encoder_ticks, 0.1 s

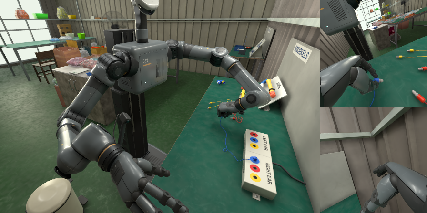R joints -14 45 31 103 -102 35 -154, 557 -455 243, 69 50 -52, 70 -64 32, 96, tips 17 -13 122, 29 106 123, 6 107 125, -18 107 121. L joints 80 40 -98 58 -62 106 47, 495 177 71, -11 30 -95, 98 21 -5, 0, tips 17 -35 124, 25 -59 125, 6 -44 67, -13 -41 60. Torso joints 630. Base. Camera 651 -610 559, -53 67 -51, 79 62 0
1888,2564,2401,3220,890,2447,294,96,17,-13,122,29,106,123,6,107,125,-18,107,121,2956,2507,938,2712,1347,3258,2588,0,17,-35,124,25,-59,125,6,-44,67,-13,-41,60,630,0,0,2048

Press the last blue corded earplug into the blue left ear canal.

1888,2564,2401,3220,890,2447,294,96,17,-13,122,29,106,124,6,107,125,-18,107,121,2937,2490,969,2637,1407,3268,2586,0,18,-41,122,24,-54,124,6,-44,68,-13,-41,60,630,0,0,2048
